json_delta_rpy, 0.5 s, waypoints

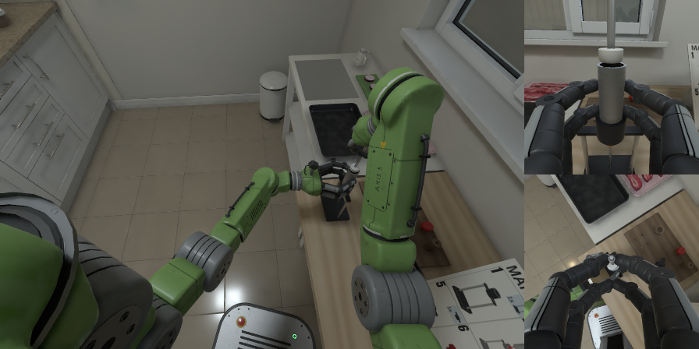R 543 -149 364, 45 -11 -88, -24 -97 0, 4, tips 19 -9 146, 18 11 146, -18 7 146, -18 -5 146. L 558 -152 200, 28 -96 0, -96 -28 0, 26, tips 18 20 146, 18 -22 146, -18 -21 146, -18 21 145. Base. Camera 104 16 814, 55 13 -82, 22 -97 0

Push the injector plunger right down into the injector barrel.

{"right": {"position": {"x": -2.3, "y": -0.1, "z": -0.5}, "grip": 0.00, "thumb": {"thumb_x": 0.0, "thumb_y": 5.8, "thumb_z": -2.4}, "index": {"index_x": 0.0, "index_y": -8.7, "index_z": -3.4}, "middle": {"middle_x": 0.0, "middle_y": -7.8, "middle_z": -3.0}, "ring": {"ring_x": 0.0, "ring_y": 7.6, "ring_z": -3.6}}, "left": {"position": {"x": -0.2, "y": 0.3, "z": 0.3}, "grip": 0.09, "thumb": {"thumb_x": 0.0, "thumb_y": -12.0, "thumb_z": -4.4}, "index": {"index_x": 0.0, "index_y": 17.8, "index_z": -6.4}, "middle": {"middle_x": 0.0, "middle_y": 18.2, "middle_z": -6.5}, "ring": {"ring_x": 0.0, "ring_y": -17.1, "ring_z": -6.3}}, "base": {"forward": 0.0, "left": -0.1, "turn_left": 0.0}}
